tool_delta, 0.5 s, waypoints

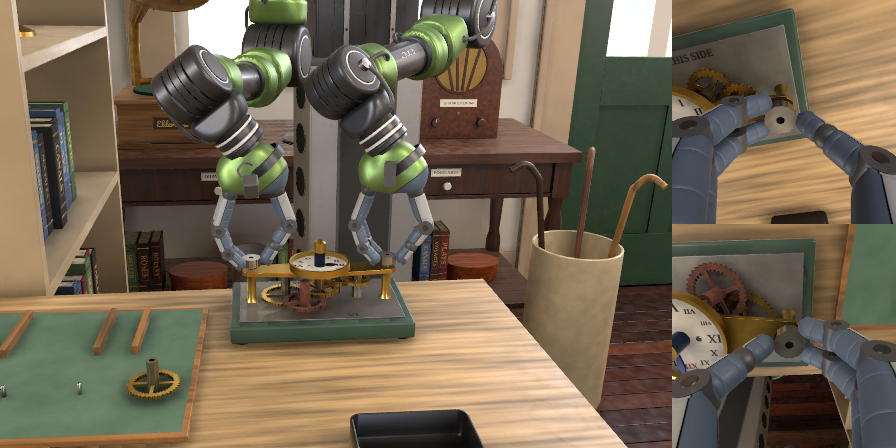R -102 343 884, 0 100 -1, -98 0 -18, 19, tips 0 -16 145, 12 20 147, -12 19 147. L 79 343 904, 0 100 -1, 98 0 -19, 19, tips 0 18 145, 12 -18 147, -12 -18 147. Base. Camera 441, 1 32 95, 100 -2 0

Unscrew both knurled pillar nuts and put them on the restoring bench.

R501500500500500499508t500496500i500503500m500503500 L500501499500501498506t500503500i500497500m500497500 B500500500
